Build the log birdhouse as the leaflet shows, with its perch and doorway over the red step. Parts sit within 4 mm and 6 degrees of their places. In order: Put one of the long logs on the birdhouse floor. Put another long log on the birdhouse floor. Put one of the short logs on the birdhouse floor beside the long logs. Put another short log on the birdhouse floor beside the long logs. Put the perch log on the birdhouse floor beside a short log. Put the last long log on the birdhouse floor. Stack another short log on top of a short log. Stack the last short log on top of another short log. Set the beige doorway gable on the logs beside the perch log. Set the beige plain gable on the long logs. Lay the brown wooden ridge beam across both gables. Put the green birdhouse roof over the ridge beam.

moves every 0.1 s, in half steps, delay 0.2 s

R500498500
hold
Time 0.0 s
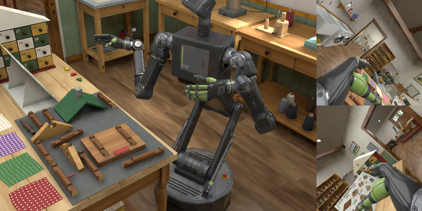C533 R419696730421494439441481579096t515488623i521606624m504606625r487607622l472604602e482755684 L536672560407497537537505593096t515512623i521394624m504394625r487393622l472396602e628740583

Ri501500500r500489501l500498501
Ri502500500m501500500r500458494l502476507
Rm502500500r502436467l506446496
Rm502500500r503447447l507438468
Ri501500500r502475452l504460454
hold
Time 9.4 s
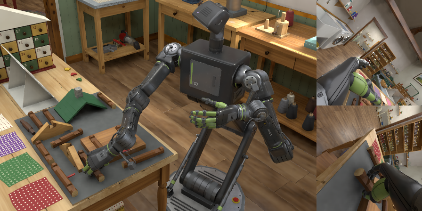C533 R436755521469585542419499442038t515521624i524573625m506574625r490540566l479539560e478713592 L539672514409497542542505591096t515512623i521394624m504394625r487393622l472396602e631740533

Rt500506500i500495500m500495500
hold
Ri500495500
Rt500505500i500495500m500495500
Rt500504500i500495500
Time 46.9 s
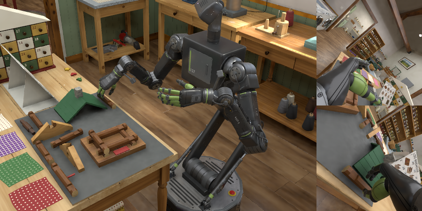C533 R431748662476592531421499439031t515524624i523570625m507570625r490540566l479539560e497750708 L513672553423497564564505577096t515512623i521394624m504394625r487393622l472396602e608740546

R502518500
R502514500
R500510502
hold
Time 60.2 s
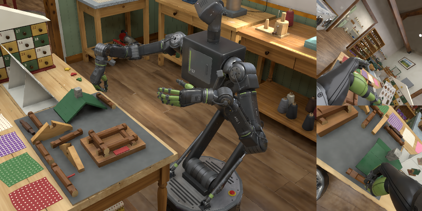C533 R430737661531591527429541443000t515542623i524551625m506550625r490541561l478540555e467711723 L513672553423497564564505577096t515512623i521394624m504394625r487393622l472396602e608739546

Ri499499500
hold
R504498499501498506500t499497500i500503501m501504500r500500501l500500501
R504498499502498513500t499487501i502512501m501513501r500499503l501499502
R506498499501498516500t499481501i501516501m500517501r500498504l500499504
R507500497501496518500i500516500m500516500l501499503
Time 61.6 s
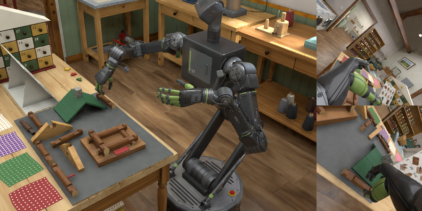C533 R432739660493595530422514439031t515523624i524569625m507569625r490540566l479539560e472710732 L513672553423497564564505577096t515512623i521394624m504394625r487393622l472396602e608740546

R506512499501496516500
R504514499502498514500
R504520499500498510500
R502522498
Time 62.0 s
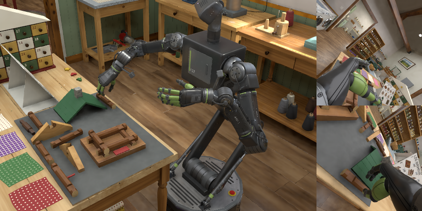C533 R432742659479593530423503436030t515524624i524569625m507569625r490540566l479539560e474711734 L513672553423497564564505577096t515512623i521394624m504394625r487393622l472396602e608740546

R502514502500500502500
hold
R502498500
hold
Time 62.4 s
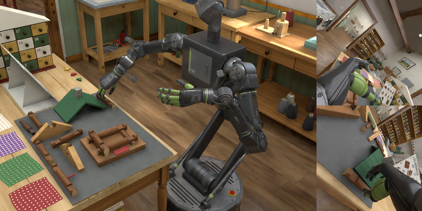C533 R433745659475592530423500436030t515524624i524569625m507569625r490540566l479539560e475712735 L513672553423497564564505577096t515512623i521394624m504394625r487393622l472396602e608740546

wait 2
R502504498
R503512494500500502500
R503522496
R500528498
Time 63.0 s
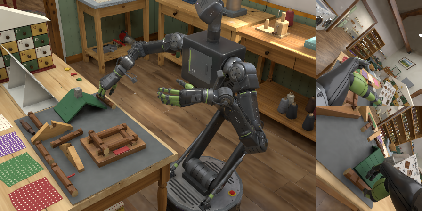C533 R433747659475592530423499436030t515524624i524569625m507569625r490540566l479539560e476713735 L513672553423497564564505577096t515512623i521394624m504394625r487393622l472396602e608740546

R502526500
R502520500
R502516500
R502512500
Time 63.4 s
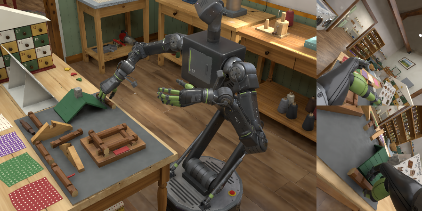C533 R433752658475592530423499436030t515524624i524569625m507569625r490540566l479539560e477715735 L513672553423497564564505577096t515512623i521394624m504394625r487393622l472396602e608740546

hold
R500500500
hold
hold
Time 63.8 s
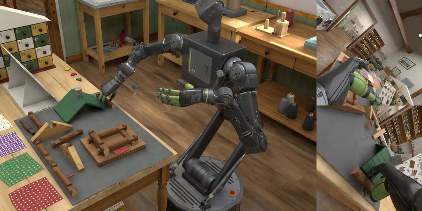C533 R433754658475592530423499436030t515524624i524569625m507569625r490540566l479539560e477715735 L513672553423497564564505577096t515512623i521394624m504394625r487393622l472396602e608740546

Rt500505500i500496500m500495500
hold
Ri500496500m500495500
R502498500t500499500i500496500m500499500
Rt501504499i499499500m500497499
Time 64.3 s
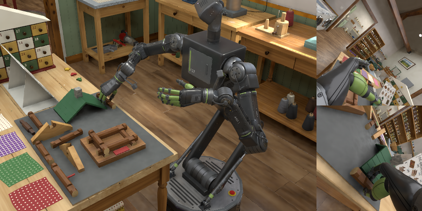C533 R433754658474592529423499436024t515527624i524566625m507566626r490540566l479539560e477715735 L513672553423497564564505577096t515512623i521394624m504394625r487393622l472396602e608740546

Rt502515496i499495499m499492497r500500498l500500498
Rt503526492i498491497m499488495r500500497l501500497
Rt503527490i498488496m499487494
R502496498t502526491i498487496m499486494r500500497l501501497
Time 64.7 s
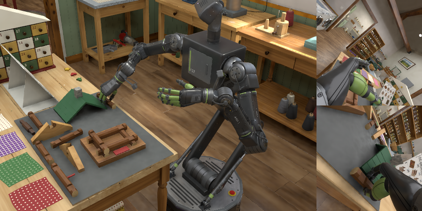C533 R433754658475592529423499436021t515529624i523565625m506565626r490540564l479539558e477715735 L513672553423497564564505577096t515512623i521394624m504394625r487393622l472396602e608740546

R504484490r500500497
R507472481l500500498
R514470466i499487496r500500497l500500498
R521472451500502500500
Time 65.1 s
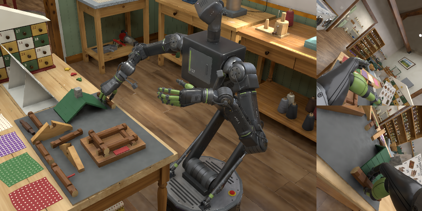C533 R433752656474592529423499436021t515529624i523565625m505564625r490540561l479540555e476716733 L513672553423497564564505577096t515512623i521394624m504394625r487393622l472396602e608740546

R525472437r500501497l500501498
R529472426502502500500
R533474416502504500500
R536472409t501526491r499501498l500501498
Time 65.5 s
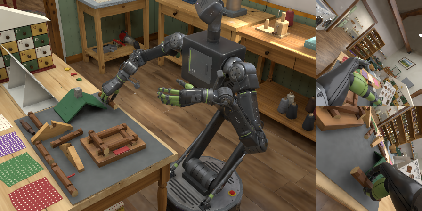C533 R438746644475592530422499437021t515529624i523565625m505564625r491541558l479540553e471724717 L513672553423497564564505577096t515512623i521394624m504394625r487393622l472396602e608740546

R539472405500502500500
R539472403500504500500
R540474401500504500500r500502499e483482387
R539476403500504500500e466440403
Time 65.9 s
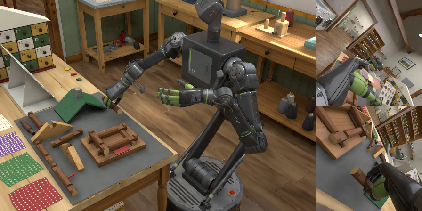C533 R446740623476592531420500440020t514529624i523565625m505564625r490542556l478541551e468728691 L513672553423497564564504577096t515512623i521394624m504394625r487393622l472396602e608740546

R536476409e465418413
R533478414500504500500e480426415
R533480418498504500500e498446416
R532484424e512466423
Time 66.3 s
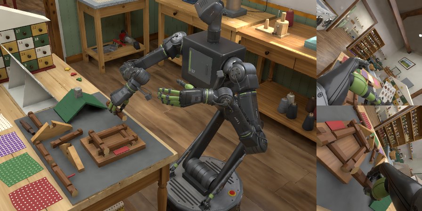C533 R455736602477592532419500442020t514529624i523565625m505564625r490543556l478541551e462714670 L513672553423497564564504577096t515512623i521394624m504394625r487393622l472396602e608739546

R528486432498502500500e517470428
R527488438e513458437
R524490445498502500500e514458446
R519492451e514462454
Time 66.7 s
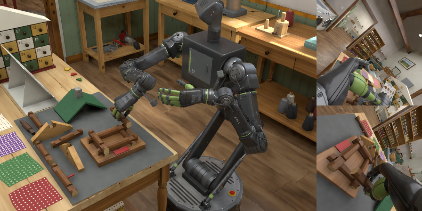C533 R461733586478592533418500443020t514529624i523565625m505564625r490543556l478541551e465705654 L513672553423497564564504577096t515512623i521394624m504394625r487393622l472396602e608740546

R516496456e515468460
R514502464498502500500e514472466
R512508478e510482477
R506512489e506492487
